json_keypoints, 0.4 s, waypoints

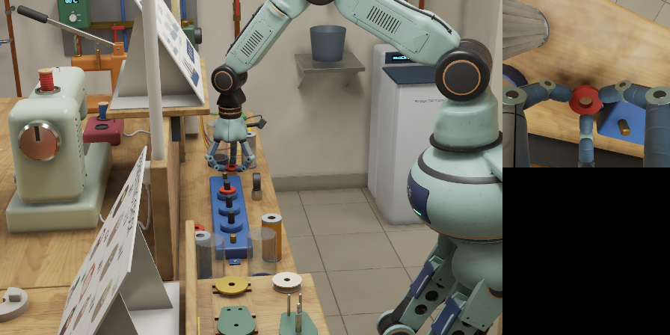R 495 -240 0, 1 -1 -100, 19 98 0, 34, tips 0 -27 132, 21 12 132, -21 12 132. Base. Camera 603 1614 747, -8 -93 -37, -100 9 -2
{"arm": {"points": [494.5, -239.5, 119.6, 490.3, -266.9, -0.2, 500.5, -213.4, -0.5], "thumb": [0.0, -26.7, 132.4], "index": [21.4, 12.2, 132.3], "middle": [-21.0, 12.1, 132.3]}, "base": [0.0, 0.0, 0.000]}

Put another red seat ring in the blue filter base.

{"arm": {"points": [476.0, -137.3, 171.7, 473.3, -156.3, 51.6, 484.3, -118.6, 51.9], "thumb": [0.0, -25.1, 131.5], "index": [17.2, 10.1, 130.6], "middle": [-17.0, 10.6, 130.8]}, "base": [-0.1, 0.1, 0.000]}
